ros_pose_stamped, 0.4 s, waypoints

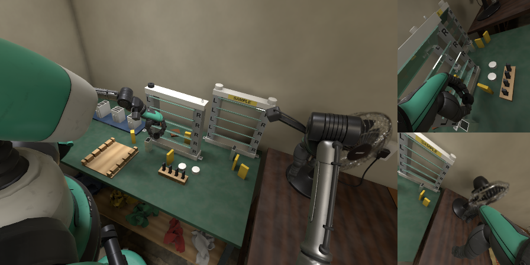R 599 -174 361, 1 -2 -100, 96 27 0, 66, tips 15 6 125, 23 87 126, 6 87 126, -10 40 66, -21 39 60. L 430 357 161, 1 -1 -100, -98 18 -1, 20, tips 15 -28 124, 24 -65 125, 6 -62 124, -10 -41 58, -21 -40 52. Base. Camera 159 -281 721, 50 61 -62, 82 -57 10
right_pose: {position: {x: 0.5988, y: -0.1741, z: 0.3608}, orientation: {x: 0.606, y: 0.796, z: -0.006, w: 0.012}}
right_gripper: {position: 0.0655}
right_thumb: {thumb_x: 0.0154, thumb_y: 0.0064, thumb_z: 0.1246}
right_index: {index_x: 0.0235, index_y: 0.0868, index_z: 0.1257}
right_middle: {middle_x: 0.0060, middle_y: 0.0870, middle_z: 0.1258}
right_ring: {ring_x: -0.0097, ring_y: 0.0401, ring_z: 0.0661}
right_little: {little_x: -0.0210, little_y: 0.0390, little_z: 0.0597}
left_pose: {position: {x: 0.4295, y: 0.3568, z: 0.1613}, orientation: {x: -0.641, y: 0.768, z: -0.007, w: 0.003}}
left_gripper: {position: 0.0203}
left_thumb: {thumb_x: 0.0149, thumb_y: -0.0280, thumb_z: 0.1238}
left_index: {index_x: 0.0236, index_y: -0.0646, index_z: 0.1253}
left_middle: {middle_x: 0.0064, middle_y: -0.0621, middle_z: 0.1245}
left_ring: {ring_x: -0.0096, ring_y: -0.0406, ring_z: 0.0579}
left_little: {little_x: -0.0213, little_y: -0.0402, little_z: 0.0522}
base: {forward: 0.0000, left: 0.0000, turn_left: 0.000}

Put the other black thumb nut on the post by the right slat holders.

right_pose: {position: {x: 0.5989, y: -0.1740, z: 0.3608}, orientation: {x: 0.606, y: 0.795, z: -0.006, w: 0.012}}
right_gripper: {position: 0.0654}
right_thumb: {thumb_x: 0.0154, thumb_y: 0.0065, thumb_z: 0.1246}
right_index: {index_x: 0.0239, index_y: 0.0870, index_z: 0.1257}
right_middle: {middle_x: 0.0064, middle_y: 0.0873, middle_z: 0.1258}
right_ring: {ring_x: -0.0098, ring_y: 0.0402, ring_z: 0.0654}
right_little: {little_x: -0.0208, little_y: 0.0390, little_z: 0.0598}
left_pose: {position: {x: 0.4409, y: 0.3301, z: 0.2605}, orientation: {x: -0.737, y: 0.676, z: -0.004, w: 0.001}}
left_gripper: {position: 0.0053}
left_thumb: {thumb_x: 0.0172, thumb_y: -0.0459, thumb_z: 0.1186}
left_index: {index_x: 0.0225, index_y: -0.0536, index_z: 0.1223}
left_middle: {middle_x: 0.0054, middle_y: -0.0560, middle_z: 0.1224}
left_ring: {ring_x: -0.0106, ring_y: -0.0418, ring_z: 0.0565}
left_little: {little_x: -0.0215, little_y: -0.0418, little_z: 0.0507}
